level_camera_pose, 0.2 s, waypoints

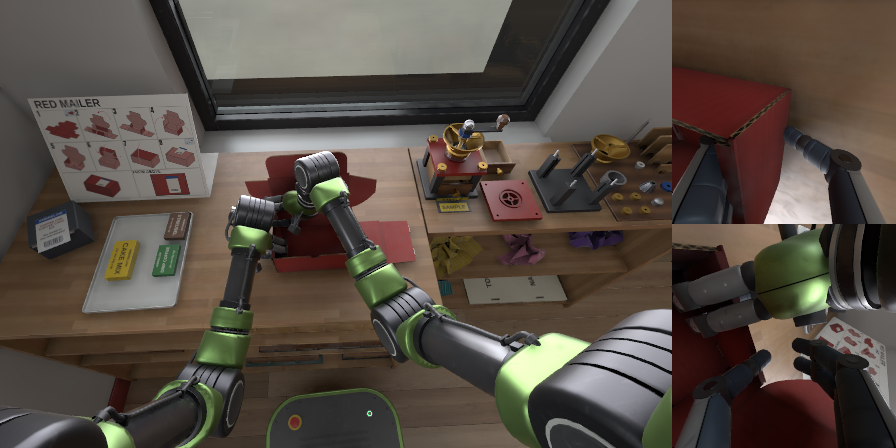R -176 706 469, -80 60 6, -60 -80 3, 23, tips 0 -23 147, 12 17 147, -12 17 147. L -164 803 412, 33 93 13, -94 34 -7, 4, tips 0 6 143, 12 -14 145, -12 -15 146. Base. Camera 819, 0 84 54, 100 0 0
R456676367420560506440420503023t500500500i500500500m500500500 L459701353533593513406534493004t500500500i500500500m500500500 B500500500

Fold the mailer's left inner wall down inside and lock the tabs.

R456679366420560507440420505045t500478503i500501499 L458699352535593512407536495007t500502500i500498500m500499500
